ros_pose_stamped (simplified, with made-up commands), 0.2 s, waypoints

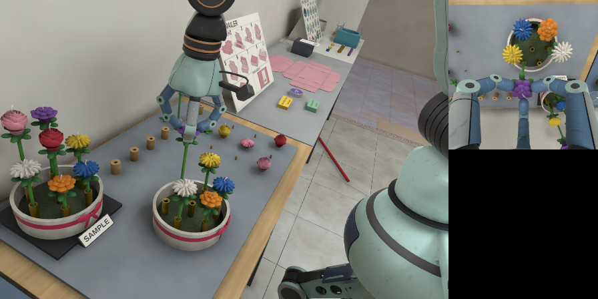R 414 185 198, 1 0 -100, 52 86 1, 32, tips 0 -25 133, 19 12 132, -21 13 133. Base. Camera 186 638 512, 26 -79 -55, -89 -42 18
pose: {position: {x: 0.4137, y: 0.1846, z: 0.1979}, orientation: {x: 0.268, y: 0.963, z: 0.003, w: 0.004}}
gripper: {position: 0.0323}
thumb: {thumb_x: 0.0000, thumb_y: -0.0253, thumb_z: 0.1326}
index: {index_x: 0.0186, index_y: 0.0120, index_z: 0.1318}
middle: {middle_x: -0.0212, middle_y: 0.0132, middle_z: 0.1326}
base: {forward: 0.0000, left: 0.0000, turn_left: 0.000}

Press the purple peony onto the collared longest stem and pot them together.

pose: {position: {x: 0.4136, y: 0.1844, z: 0.1923}, orientation: {x: 0.263, y: 0.965, z: 0.003, w: 0.001}}
gripper: {position: 0.0333}
thumb: {thumb_x: 0.0000, thumb_y: -0.0274, thumb_z: 0.1326}
index: {index_x: 0.0201, index_y: 0.0125, index_z: 0.1318}
middle: {middle_x: -0.0227, middle_y: 0.0137, middle_z: 0.1326}
base: {forward: -0.0003, left: -0.0001, turn_left: 0.000}
